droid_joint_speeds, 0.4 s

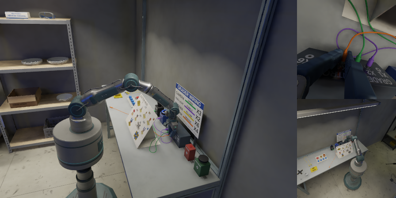R joints -3 58 71 8 51 -19, 713 59 54, -1 11 -99, -29 95 11, 11. Torso joints 281. Base. Camera 467 -1185 957, 4 90 -43, 100 -3 3

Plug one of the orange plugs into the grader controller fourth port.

[0.00, 0.00, 0.00, 0.00, 0.00, 0.00, 1.00, 0.000, 0.000, 0.000, 0.000]
